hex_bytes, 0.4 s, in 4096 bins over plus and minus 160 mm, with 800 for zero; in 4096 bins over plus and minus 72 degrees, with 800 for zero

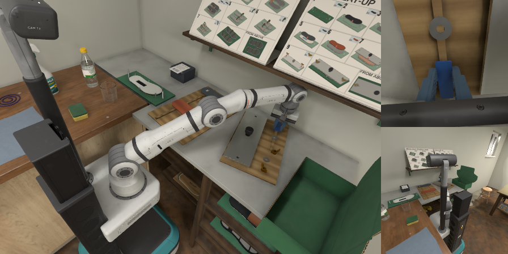R 491 673 767, 8 99 12, -89 1 45, 23. Base. Camera 711, 6 68 73, 100 -8 0

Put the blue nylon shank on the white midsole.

819AEE7727EC804763E42800800800
